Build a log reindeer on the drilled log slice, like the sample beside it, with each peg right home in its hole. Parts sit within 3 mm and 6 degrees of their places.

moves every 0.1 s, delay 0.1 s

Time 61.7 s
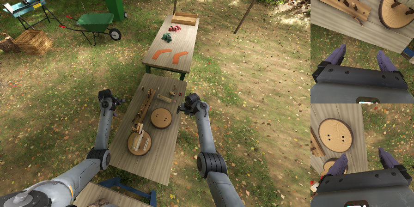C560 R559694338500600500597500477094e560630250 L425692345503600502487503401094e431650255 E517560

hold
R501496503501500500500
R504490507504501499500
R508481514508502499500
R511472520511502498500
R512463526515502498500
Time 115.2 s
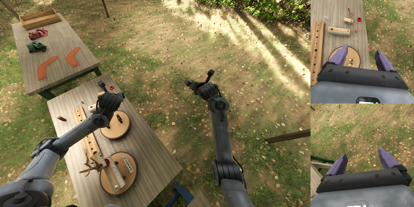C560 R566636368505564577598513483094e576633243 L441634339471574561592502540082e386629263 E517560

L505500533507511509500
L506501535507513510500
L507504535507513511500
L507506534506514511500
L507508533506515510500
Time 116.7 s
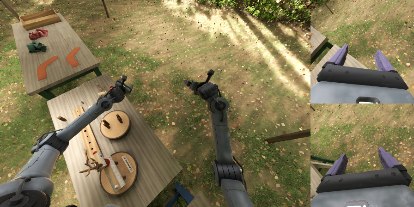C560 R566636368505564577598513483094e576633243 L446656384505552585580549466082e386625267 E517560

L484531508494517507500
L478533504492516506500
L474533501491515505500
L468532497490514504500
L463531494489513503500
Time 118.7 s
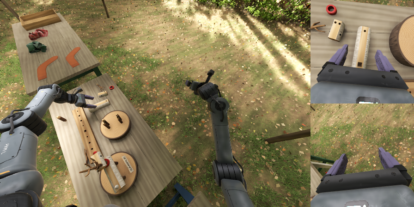C560 R566636368505564577598513483094e576633243 L376687359551581529549500413082e378598281 E517560

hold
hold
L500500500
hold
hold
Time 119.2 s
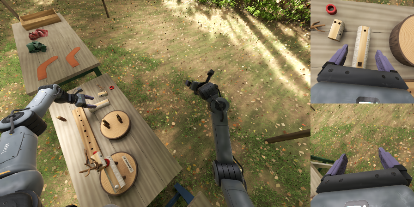C560 R566636368505564577598513483094e576633243 L376687359551581529549500413082e378598280 E517560

L502504501
L504509502e505504503
L506516503e509507505
R500500500 L508522503e514511507
L509524504e517514508
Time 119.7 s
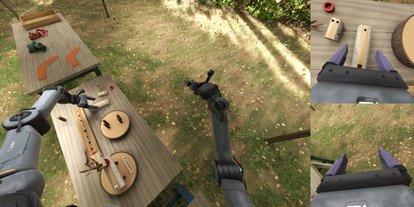C560 R566636368505564577598513483094e576633243 L378694360551581529549500413082e383601283 E517560

L509524504e520516508
L507519504e519514507
L504513503500500500500e515511504
L502508502e507507501
L501505501e501503499
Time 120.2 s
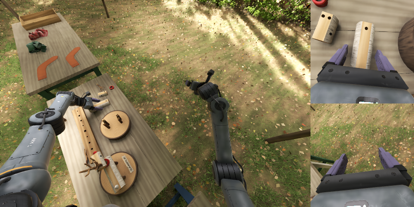C560 R566636368505564577598513483094e576633243 L381703362551581529549500413082e391607286 E517560

Le499501499
hold
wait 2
L500500500500500500460
L500500500500500500460
L501500500500500500460
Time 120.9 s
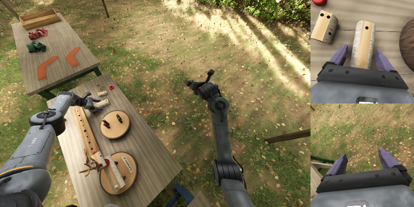C560 R566636368505564577598513483094e576632243 L381703362551581529549500413082e390607286 E517560

hold
L500500500500500500460
L500500500500500500490
L500499500500500500490
L500497500500500500490e493495497
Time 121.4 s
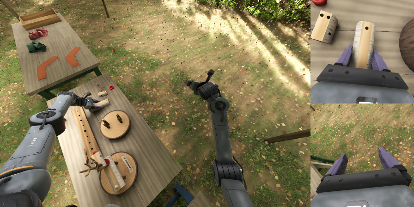C560 R566636368505564577598513483094e576632243 L382703362551581529549500413058e390607286 E517560

L499493500e485490495
L498487501e479485492
L500479501e473478489
L504470499500501500500e470474487
L510465497499502501500e470471484
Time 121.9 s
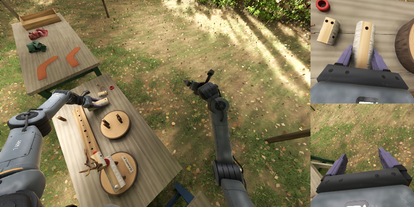C560 R566636368505564577598513483094e576633243 L382695362551581529549500413058e378598280 E517560

L518461494499503502500
L525461488499504502500
L530464481500504502500
L533469475500503501500
L533472471500502500500
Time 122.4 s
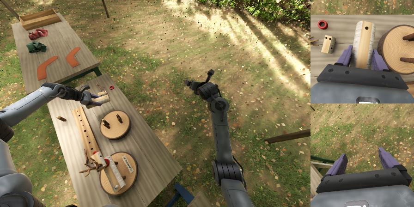C560 R566636368505564577598513483094e576632243 L396674354548584525544502410058e363583267 E517560

L533475469
L534477467
L533480464500501498500
L533482462
L532484462500500497500
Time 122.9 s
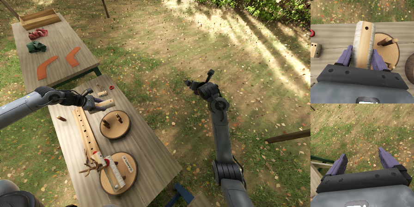C560 R566636368505564577598513483094e576632243 L414662335549583525543502410058e355574253 E517560

L531486462500499497500
L526492466500500497500
L520500473500500498500
L512505483
L505507493500500499500
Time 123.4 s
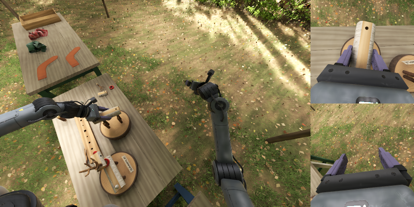C560 R566636368505564577598513483094e576632243 L426660319552581526544500410058e353569245 E517560

L501505498
L500502500
hold
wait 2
L500501500
L500503500499500501500
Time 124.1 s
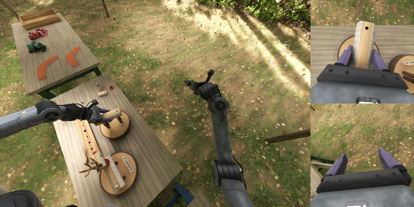C560 R566636368505564577598513483094e576632243 L427662319553581526544500410058e353569245 E517560

L500505500
L501507501
L501508500500500501500
L500508500
L499507500
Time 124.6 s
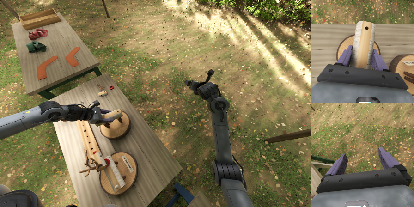C560 R566636368505564577598513483094e576632243 L427665319551582525544500410058e353571248 E517560

L499507500
L500507500
L500506500
L500504500
L499503500
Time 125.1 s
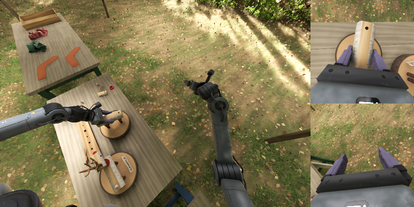C560 R566636368505564577598513483094e576632243 L427669319552582526544500410058e354572249 E517560

hold
L500503499
hold
hold
L500502499499500501515
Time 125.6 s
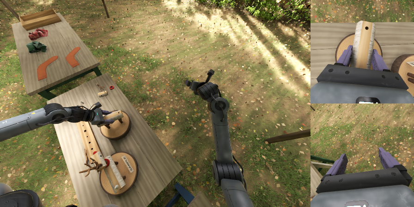C560 R566636368505564577598513483094e576632243 L427669319552582526544500410058e354572249 E517560

L500501499
hold
L500500500
L499497499
L498492499
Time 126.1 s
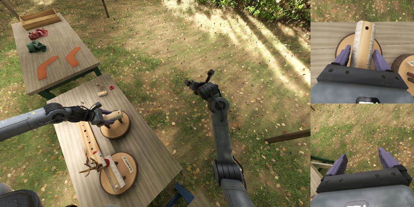C560 R566636368505564577598513483094e576632243 L427669319551582525544500410073e354572249 E517560

L495482498
L493474499500499500500
L488473506500496500500
L484477514499493500500
L478488525499488499500
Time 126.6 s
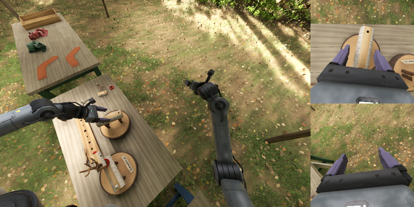C560 R566636368505564577598513483094e576632243 L422657321550582528549499413073e352567243 E517560

L472499533499484499500
L469506535499483500500
L467510535500482500500
L464512533500482500500
L462513531500482500500
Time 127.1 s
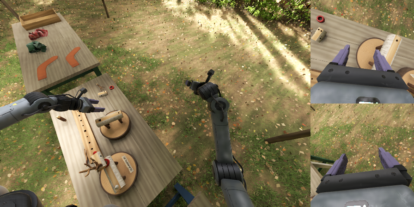C560 R566636368505564577598513483094e576632243 L404660339539582541574498433073e353570247 E517560

L461514530500482500500
L460515528500482500500
L459515526501482500500
L458515524502482500500
L456516522502481500500
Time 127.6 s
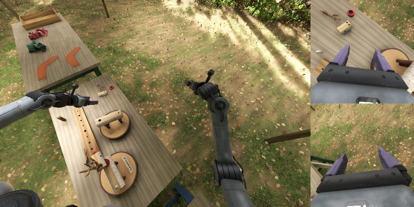C560 R566636368505564577598513483094e576632243 L382668354524582553593497462073e355574252 E517560

L454516519502481501500
L453516517502482501500
L453517515503482501500
L452518512503482501500
L452518509503483501500
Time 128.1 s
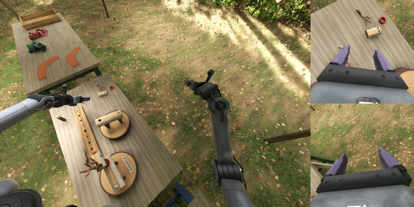C560 R566636368505564577598513483094e576632243 L355677363503579561600499496073e358581257 E517560

L457520506503485501500e507513511
L465521504503487501500e508514512
L479517503502492501500e507512509
L490513501501496501500e505509506
L496507500
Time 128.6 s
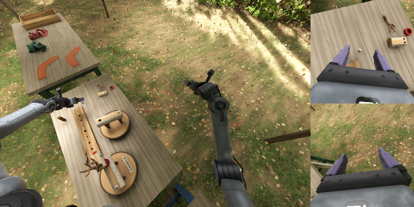C560 R566636368505564577598513483094e576632243 L339687365490577563599500516073e361587262 E517560

hold
hold
hold
L500505502500500500464
L499511504
L499518507
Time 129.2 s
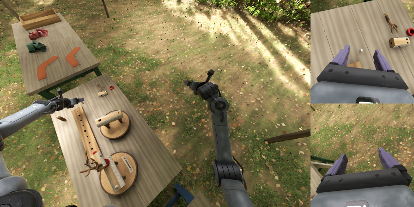C560 R566636368505564577598513483094e576632243 L339689366490577563599500516073e363590264 E517560

L498522509
L499521508
L499517506
L499511504
L499506503
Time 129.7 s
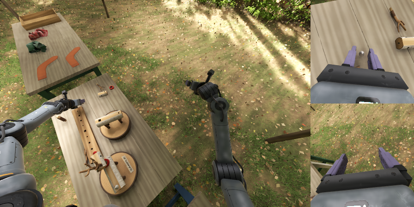C560 R566636368505564577598513483094e576632243 L338699370490577563599500516037e370600270 E517560

hold
hold
hold
L500500500500500501464
hold
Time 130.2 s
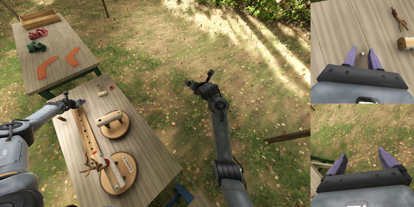C560 R566636368505564577598513483094e576632243 L338700370489577563599500516037e371600271 E517560

hold
hold
hold
hold
hold
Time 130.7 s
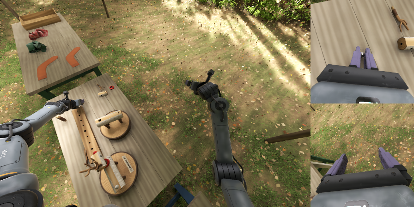C560 R566636368505564577598513483094e576632243 L338700370489577563599501516015e371600271 E517560

hold
L500498500
L500495500
L501489500
L502482500
L506476497500502500500
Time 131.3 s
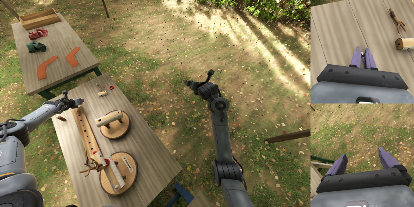C560 R566636368505564577598513483094e576632243 L338695370489576564599501516015e368596269 E517560

L516472493500505499500
L527471489500508499500
L536473485499510500500
L543475483500512500500
L545477482500513499500
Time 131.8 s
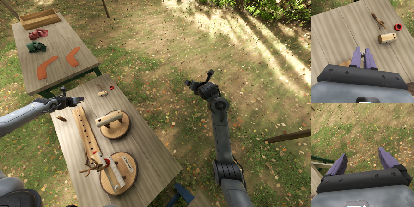C560 R566636368505564577598513483094e576632243 L354680364499576564600501501015e358582258 E517560

L546478481500513499500
L546478481500513500500
L547479481499513500500
L547480480499514499500
L547480481500514499500
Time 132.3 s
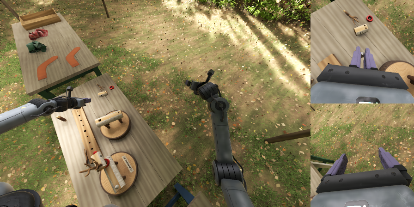C560 R566636368505564577598513483094e576632243 L380668353515577562597501476015e354572249 E517560

L546481480500513499500
L547481480500513500500
L547482480500514500500
L547482480500514499500
L547483480499513499500
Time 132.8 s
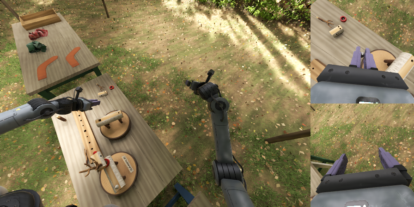C560 R566636368505564577598513483094e576632243 L406657342530576557588500452015e353568244 E517560

L548483480499513500500
L548484479500514500500
L547487478500514500500
L546489479500513500500
L541493482500512499500
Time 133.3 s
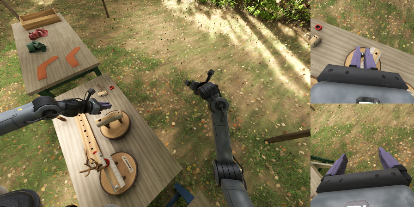C560 R566636368505564577598513483094e576632243 L432649331543577547573501432015e353569247 E517560

L532500486499509499500
L520506491499506500500
L509508496500503500500
L502506499
L500503500
